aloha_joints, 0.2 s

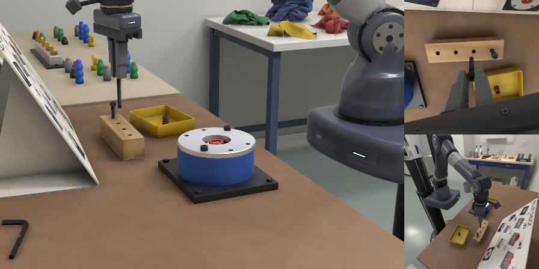R joints 29 42 68 0 70 -35, 523 -254 1016, 0 0 -100, 11 -99 0, 11. Torso joints 538. Base. Camera 1043 947 1329, -48 -81 -33, -86 51 0
[0.501, 0.733, 1.190, -0.005, 1.217, -0.614, 0.10, 0.538, 0.000, 0.000, 0.000]

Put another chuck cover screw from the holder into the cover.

[0.461, 0.655, 1.264, -0.005, 1.220, -0.870, 0.00, 0.538, 0.000, 0.000, 0.000]
